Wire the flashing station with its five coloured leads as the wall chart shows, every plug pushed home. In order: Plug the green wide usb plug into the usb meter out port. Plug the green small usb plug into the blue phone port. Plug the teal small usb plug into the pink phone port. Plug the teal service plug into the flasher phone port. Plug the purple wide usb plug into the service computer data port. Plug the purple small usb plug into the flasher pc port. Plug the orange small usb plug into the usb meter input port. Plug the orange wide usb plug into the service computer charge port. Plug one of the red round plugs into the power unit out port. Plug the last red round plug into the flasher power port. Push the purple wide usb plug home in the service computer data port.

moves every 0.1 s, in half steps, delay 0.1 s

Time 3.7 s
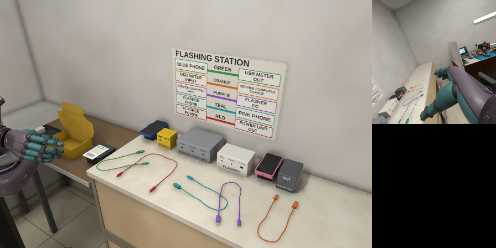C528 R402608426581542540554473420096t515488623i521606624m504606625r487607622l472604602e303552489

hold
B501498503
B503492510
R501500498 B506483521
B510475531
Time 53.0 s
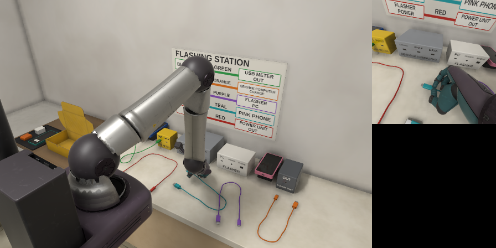C528 R503691491464588529567503574000t518539606i519555608m507545564r490542557l478541552e507559437

R459496528505510504500
R445494543507516504500
R434494550509520505500
R436492551511522505500
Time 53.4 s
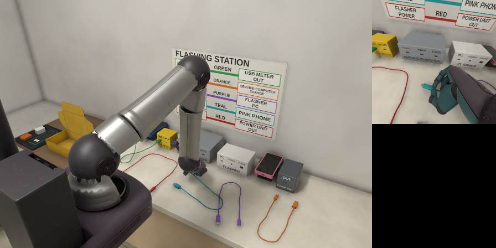C528 R498690496464587534571502571000t518539606i519555608m507545564r490542557l478541552e503560442

R459492536513526506500
R491494518513530506500
R533496493513534506500
R565496474513538506500
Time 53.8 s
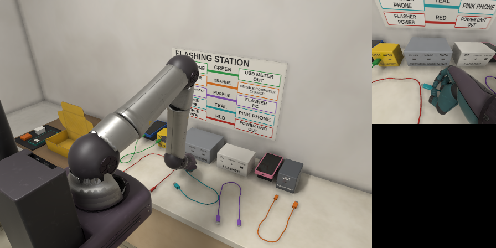C528 R490689503467583544580500560000t517539606i519555608m507545564r490542557l478541552e496561449

R585494461513540504500e532514480
R591494457513542504500
R592494453510544501500
R592494453506544500500
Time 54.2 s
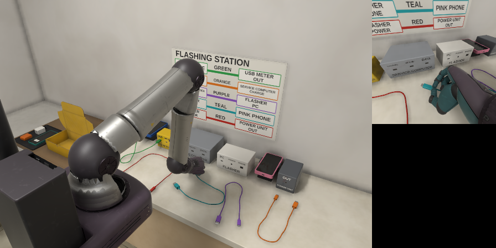C528 R503688499476579557592499540000t517539606i519555608m507545564r490542557l478541552e501563446

R594494451504544499500
R596492452503544497500
R596492452503544497500
R596492452501544496500
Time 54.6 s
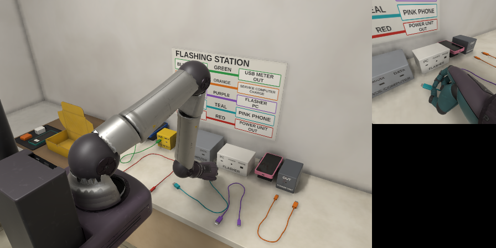C528 R520687492492577564599498515000t517539606i519555608m507545564r490542557l478541552e505564442

R596492452501544498500
R596492452501546498500
R594492451499546498500
R592492453499544498500
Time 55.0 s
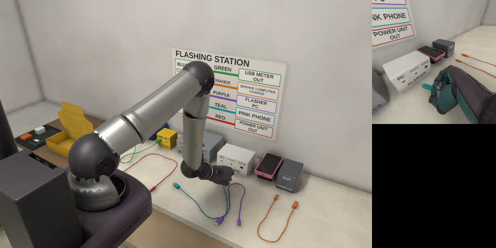C528 R537686484510576564599496489000t517539606i519555608m507545564r490542557l478541552e508563439

R588494458494542500500t501505498i501495497m500500499r500501499l500501499
R585496461487540501500t501504498i501496497
R579498468480536505500
R573500475477534508500t501505497i501494497
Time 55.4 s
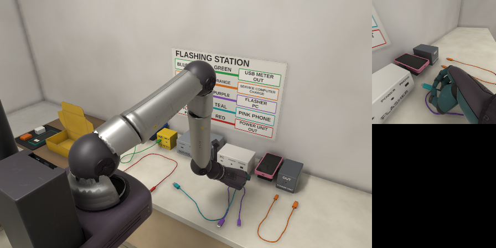C528 R552685477524577558594495467000t518539606i519555608m507545564r490543556l478542552e508562438

R567500481476530510500t501506497
R561500490478528513500t501507496i501493496
R549502501483520510500t501508496i501492495
R539504511488514507500t501509495i501491494
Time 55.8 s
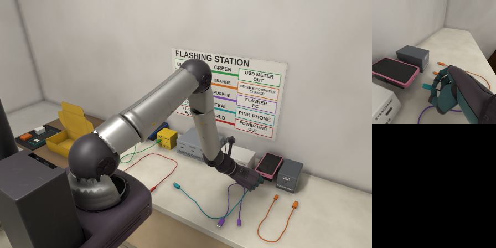C528 R565686472531585542586494450000t518539606i520555608m507545563r490543556l478542551e505562441

R525504513t501508496i500492495
R515504512t500505498i499495497m500501499
Rt500504498
Rm500501500
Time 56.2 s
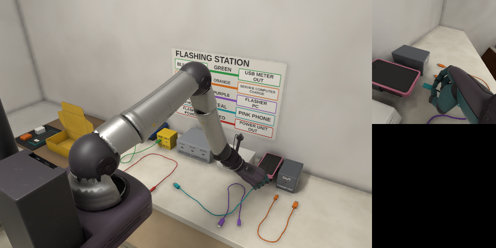C528 R572687474530589534582494444000t518539606i519555608m507545563r490543556l478542551e505565442

R500498500m500500501
Rm500499501
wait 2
R500498500494498498500
R503498503489496495500
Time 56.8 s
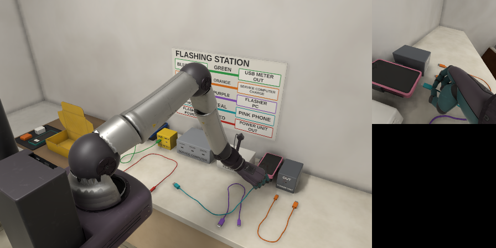C528 R572687475530589534582493444000t517539606i519555608m507545563r490543556l478542551e505565442

R504500507485494494500
R504500507485494494500
R504500507
R505498505495498496500
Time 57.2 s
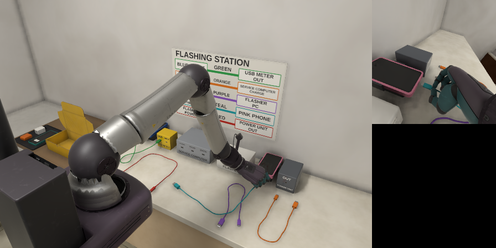C528 R573687475532590529583488446000t517539606i519555608m507545563r490543556l478542551e504567444

hold
hold
R500498500
hold
hold
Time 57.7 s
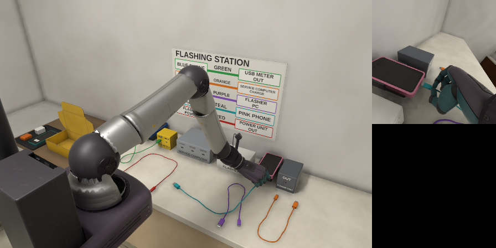C528 R573687476533591526584485448000t517539606i519555608m507545563r490543556l478542551e504568445

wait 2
R498498499
R499498502
R501498502
R501498502
R501498502
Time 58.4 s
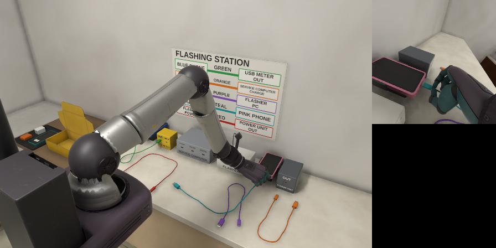C528 R574687477533591526584484448000t517539606i519555608m507545563r490543556l478542551e504568445

R501498504
R502498507
Rt501505498
Rt501506497i501494496
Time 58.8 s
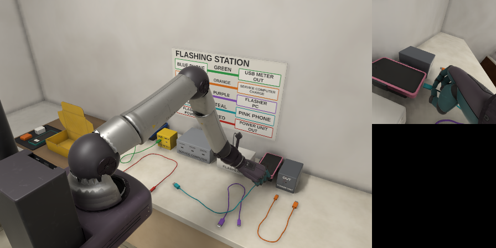C528 R574687478533591526584484448000t517539606i519555608m507545563r490543556l478542551e504568445

Rt501507497i501493496
Rt502508496i502492495
Rt502509495i502491494m500500499
Ri502490494
R500498506
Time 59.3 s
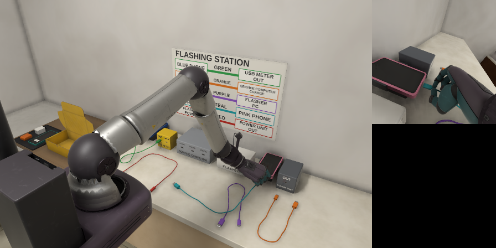C528 R574687478533591526584484448000t517539606i519555608m507545563r490543556l478542551e504569445

R502498509
R503498511
R503500513
R504500516
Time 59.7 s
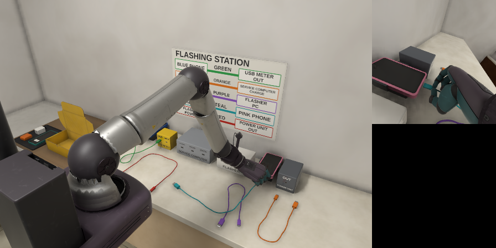C528 R574687478533591526584484448000t517539606i519555608m507545562r490543556l478542551e504569445

R504498516
R505498514
hold
hold
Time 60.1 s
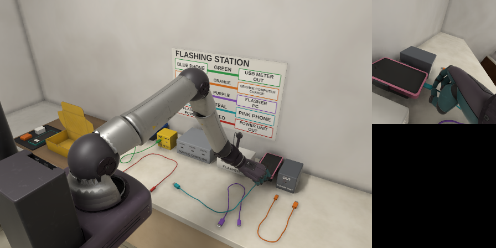C528 R574688479533591526584484447000t517539606i519555608m507545562r490543556l478542551e504570445

hold
R501498504
R500498500
R499500498
Rt501507496i501493496
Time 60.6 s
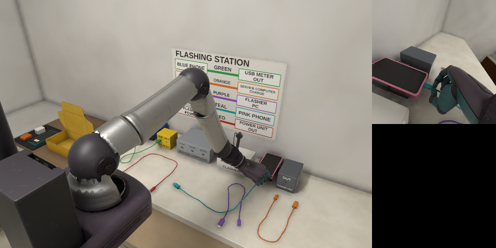C528 R575688479533591526584484448000t517539606i519555608m507545562r490543556l478542551e504570445

R497498497t500502499i500497499
Rt500499500i500501500
Rt500496500i500503500
Rt500494500i499506499
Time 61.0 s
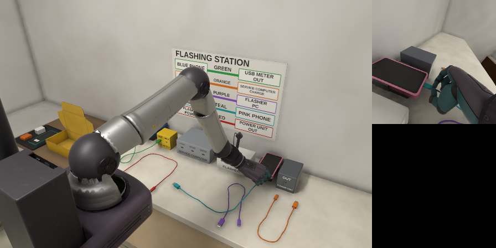C528 R574688479533591526584485448000t517539606i519555608m507545562r490543556l478542551e504569445

Ri499506499m500499505r500498503l501498502
Rm500498507r500498506l500499503
Ri500501500m500498508r500499505l501498505
Rm500500506r500499503l500499503
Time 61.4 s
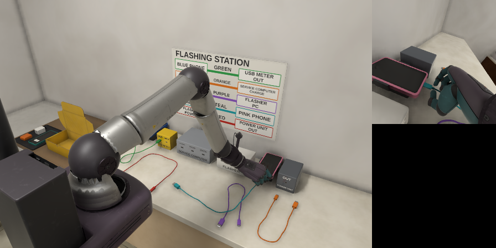C528 R574688479533591526584485448004t517533606i518562607m507543568r490541560l478541554e504569445

Rm500501505r500500502
Rm500500502r500500502l500500502
Rm500501502r500500502
Rr500500502
Rr500500502l500500502
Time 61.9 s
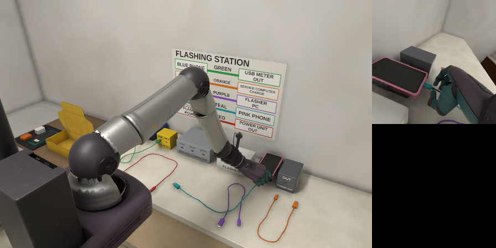C528 R574688479533591526584485448004t517533606i518561608m507543573r490541564l478540557e504569445

Rr500500502
R499496496502500501500
R496488493504500501500
R491476487510498503500l501499501
R485464479515496504500
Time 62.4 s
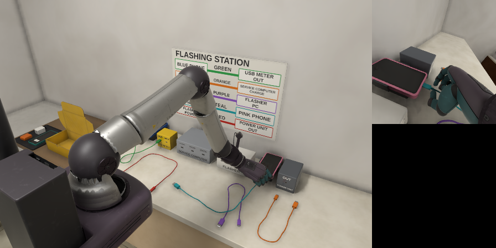C528 R574687478533591527584486448005t517533606i518561608m507544574r490541566l478540559e504568445

R476462475520494501500t500501500i500499500
R465468470526490497500t501504498i501496498m500500498r500500499l500500498
R453478468529484491500t500501499i500499499m499500500r500499500l500500499
R444486470530478488500t501504498i501496498m500500498r500500498l500501498
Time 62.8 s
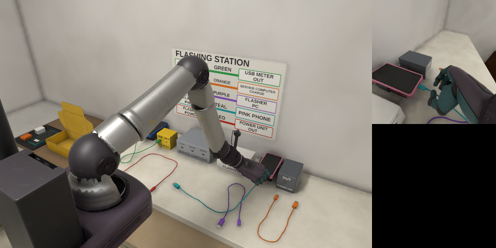C528 R571681475531587537586491449003t517534606i518560607m507544574r490541566l479539560e504560442

R434492478528472489500t501507498i501494498m500500497r500500497l501500497
R423498487522466494500t501508497i501493497
R414500495516462500500t499498501i499501501m500500502r500500502l500500502
R406502501510458503500t499495502i499504503m500499503r500500502l500500502
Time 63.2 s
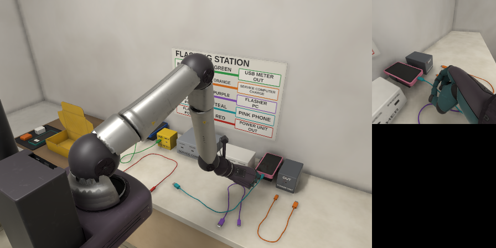C528 R558679472528578556593493464000t518541603i519554605m507544570r490540563l479539556e507557437

R404502503503454503500t499495503
R404502503501454504500m500500502r500500501l500500501
R403502505501452504500
R403504505499454504500l500500501
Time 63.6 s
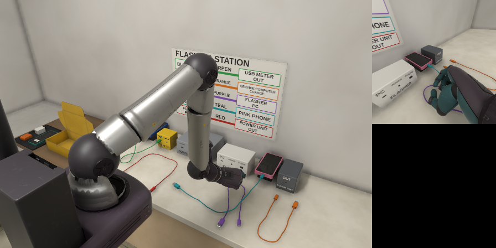C528 R542680473511577563599495489000t517536606i519558608m507543574r490540565l479539559e509556433

R404504503499452504500
R402504502499454504500
R404504503499454504500
R404504503499454504500
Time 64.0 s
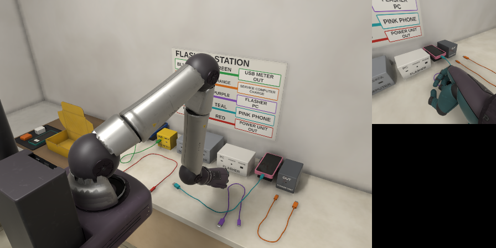C528 R525680474492577563599497516000t517536606i518558608m507543575r490540566l479539559e510556432

R406506503495454503500
R406510501493454502500
R409516500488456499500
R411524498483458495500e466504540
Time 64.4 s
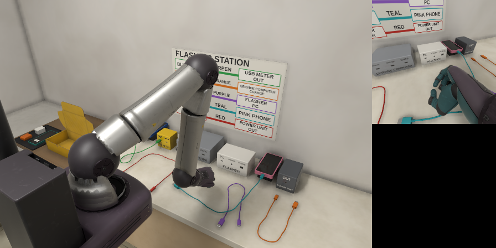C528 R508682474475579556591500541000t517536606i518558608m507543575r490540566l479539559e510557433

R415528499479462492500
R421530499478464490500
R433526496482470489500
R449520496486476492500
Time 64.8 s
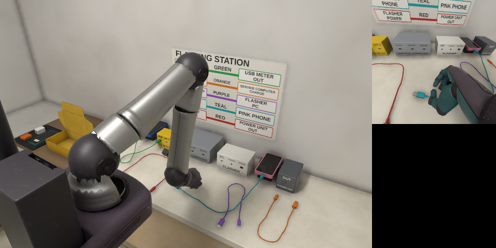C528 R495686473468585542581502559000t517536606i518558608m507543575r490540566l479539559e503558440

R466514497491484493500
hold
hold
hold
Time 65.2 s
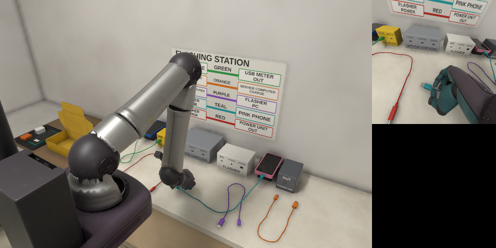C528 R488690473468589532574502568000t517536606i518558608m507543575r490540566l479539559e499559445

hold
R504506499
R508514502
R513524506499500502500
R516530509
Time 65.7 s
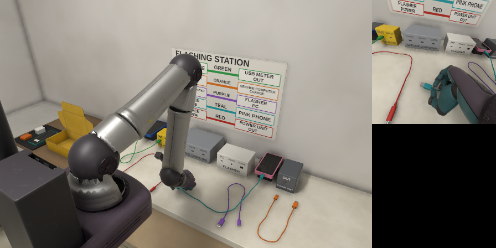C528 R489691473468589532574502568000t517536606i518558608m507543575r490540566l479539559e499560446

R514532508
R507530504
R504522501
R500514500
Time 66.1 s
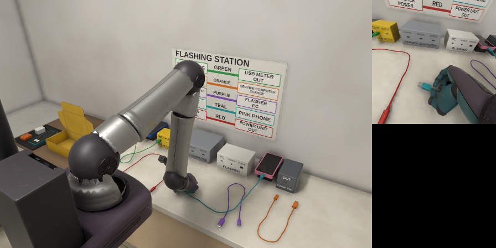C528 R491697475467589532573503568000t517536606i518558608m507543575r490540566l479539559e501565446

R498508501
R495504503
R493502504
R493502504
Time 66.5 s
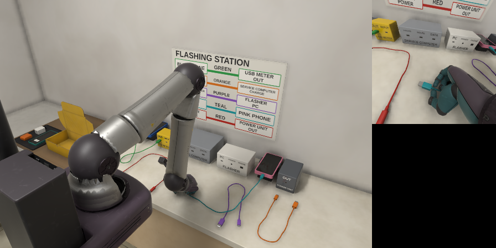C528 R490698475467589532574503568000t517536606i519558608m507543575r490540566l479539559e501567447

hold
hold
R498502499
Rt500504501i500496501
